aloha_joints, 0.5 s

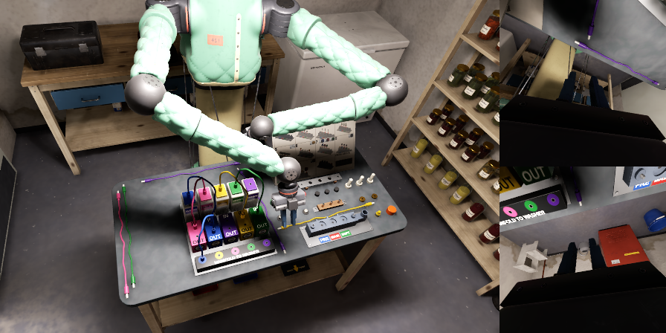R joints 95 7 -117 87 -114 57 -97, 845 179 191, 44 8 -89, -18 98 0, 24. L joints 82 43 -106 129 -82 68 105, 457 67 193, -42 -19 -89, 42 -91 0, 26. Torso joints 865. Base. Camera 1426 -118 1210, -64 14 -76, 13 99 8
[1.433, 0.755, -1.855, 2.246, -1.426, 1.185, 1.836, 0.24, 1.655, 0.117, -2.046, 1.525, -1.987, 0.989, -1.697, 0.22, 0.865, 0.000, 0.000, 0.000]

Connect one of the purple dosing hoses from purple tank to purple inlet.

[1.298, 0.713, -1.929, 2.114, -1.515, 1.082, 1.770, 0.24, 1.522, 0.073, -2.116, 1.440, -2.183, 0.899, -1.601, 0.22, 0.866, 0.000, 0.000, 0.000]
